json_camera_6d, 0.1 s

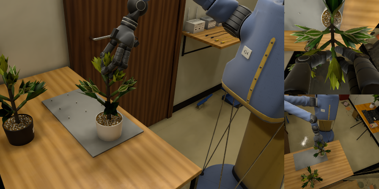R -131 -88 1011, -44 89 9, 63 38 -68, 0, tips 0 -11 174, 15 18 177, -15 5 175. Base. Camera 772, 4 -85 -53
{"arm": {"position": [-0.131, -0.088, 1.011], "rotation": [0.641, 0.238, 0.729, 0.630, 0.378, -0.678], "gripper": 0.000, "thumb": [0.000, -0.011, 0.174], "index": [0.015, 0.018, 0.177], "middle": [-0.015, 0.005, 0.175]}, "base": [0.000, 0.000, 0.000]}

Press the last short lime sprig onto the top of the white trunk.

{"arm": {"position": [-0.131, -0.086, 1.013], "rotation": [0.640, 0.239, 0.730, 0.630, 0.380, -0.677], "gripper": 0.012, "thumb": [0.000, -0.018, 0.175], "index": [0.015, 0.023, 0.177], "middle": [-0.015, 0.017, 0.176]}, "base": [0.000, 0.000, 0.000]}
